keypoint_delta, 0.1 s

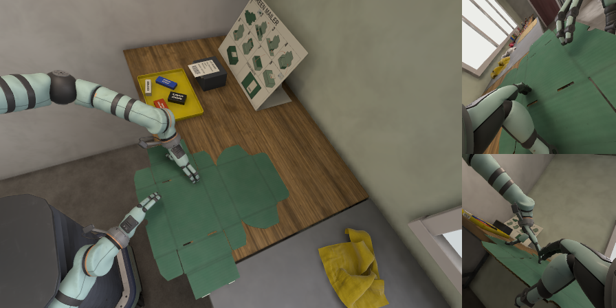R -156 760 250, 27 69 67, 59 -67 45, 75, tips 13 -5 104, 18 83 105, 4 84 105. L -71 781 390, 0 100 0, -75 0 66, 81, tips 12 31 89, 18 -111 88, 4 -114 87. Base. Camera 1557, 12 85 51, 99 -14 0

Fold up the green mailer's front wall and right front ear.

R518475510495500494497513491t500500500i500500500 L502508499495498503494503502t500500500i500501501m499505504 B500500500
